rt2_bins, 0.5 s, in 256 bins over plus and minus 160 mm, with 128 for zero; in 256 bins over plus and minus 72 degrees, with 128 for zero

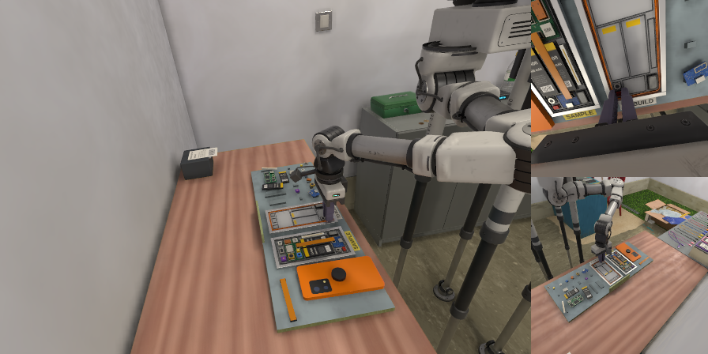R 556 65 31, 0 0 -100, 0 -100 0, 9. Base. Camera 750 642 544, -5 -85 -53, -99 12 -11

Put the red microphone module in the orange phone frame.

0 128 128 132 128 128 128 199 128 128 128
